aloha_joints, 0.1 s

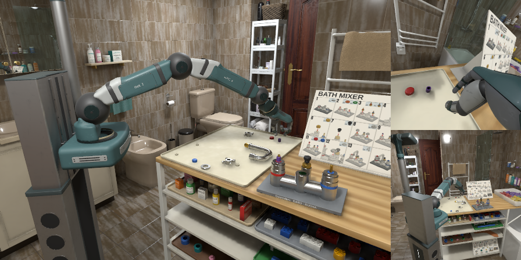R joints -11 62 57 21 27, 819 180 953, 5 29 -96, 98 -18 0, 13, tips 15 27 124, 15 66 125, 6 44 74. Torso joints 671. Base. Camera 358 -923 1359, 6 95 -31, 100 -8 -4
[-0.196, 1.076, 0.989, 0.372, 0.473, 0.14, 0.015, 0.027, 0.124, 0.015, 0.066, 0.125, 0.006, 0.044, 0.074, 0.671, 0.000, 0.000, 0.000]

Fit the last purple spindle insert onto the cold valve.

[-0.243, 1.205, 0.782, 0.434, 0.531, 0.14, 0.015, 0.027, 0.124, 0.015, 0.067, 0.125, 0.007, 0.043, 0.075, 0.671, 0.000, 0.000, 0.000]
